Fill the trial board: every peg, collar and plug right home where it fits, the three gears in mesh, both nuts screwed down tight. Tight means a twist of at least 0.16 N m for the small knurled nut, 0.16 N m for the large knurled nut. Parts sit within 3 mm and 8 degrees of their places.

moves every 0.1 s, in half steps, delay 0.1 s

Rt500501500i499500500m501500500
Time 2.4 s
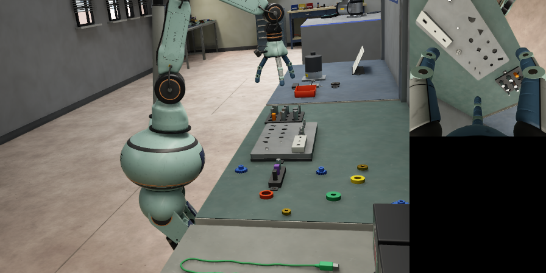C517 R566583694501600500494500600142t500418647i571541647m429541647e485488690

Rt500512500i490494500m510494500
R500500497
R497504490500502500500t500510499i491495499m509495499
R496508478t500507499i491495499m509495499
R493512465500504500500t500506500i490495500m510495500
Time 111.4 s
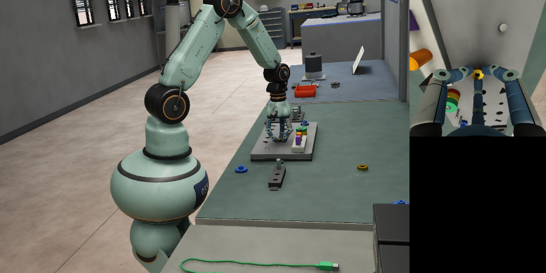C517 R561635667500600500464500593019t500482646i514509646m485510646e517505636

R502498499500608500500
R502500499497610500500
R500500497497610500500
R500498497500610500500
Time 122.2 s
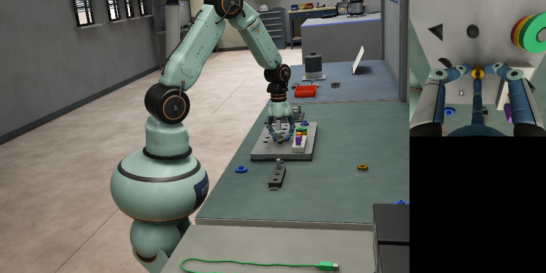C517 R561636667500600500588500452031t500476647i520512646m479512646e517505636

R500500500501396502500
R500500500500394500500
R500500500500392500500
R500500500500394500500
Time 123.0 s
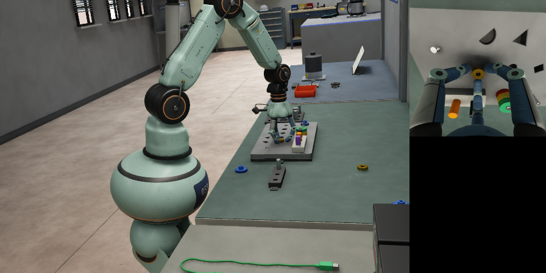C517 R562636667500600500555500584032t500476647i521512646m479512646e517505636

R500500500500394500500
R500500500501396502500
R500500500501396502500
R500500500500394500500
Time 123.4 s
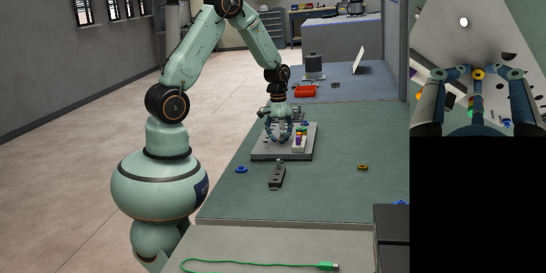C517 R561636667500600500479500598032t500476647i521512646m479512646e517505636

R500500500502394499500
R500500500503394500500
R500500500501396502500
R500500500500396500500
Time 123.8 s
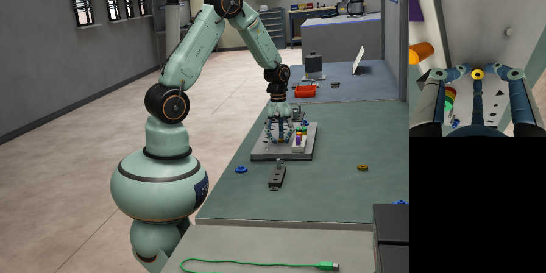C517 R561636667500600500415500553032t500476647i521512646m479512646e517505636

R500500500500394500500
R500500500500398500500t500506500i496498500m504498500
R500500500500418500500
R500500500502440499500t500506500m504498500
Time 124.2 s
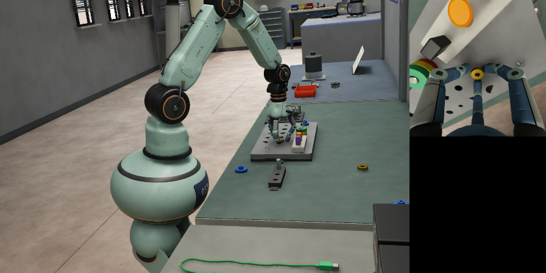C517 R561636667500600500402500479027t500479647i519511646m481511647e517505636

R500500500503468500500t500501499i496498500m504497500
R499500498500490500500t500500499m500499500
Ri496498500
Rt500506498i497498498m506497497
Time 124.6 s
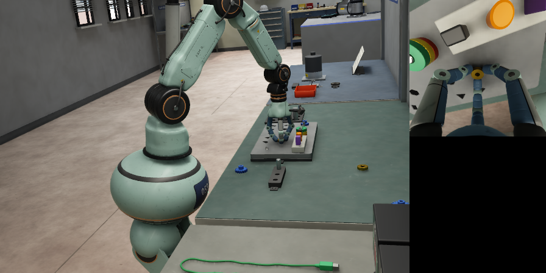C517 R561636667500600500408500460023t500480647i516509647m482509647e517505636

R500500500500504500500t500511496i491495495m513494494
R500500500500528500500t500513495i488493493m515492493
R500500500500556500500
R500498500500582500500m513491493
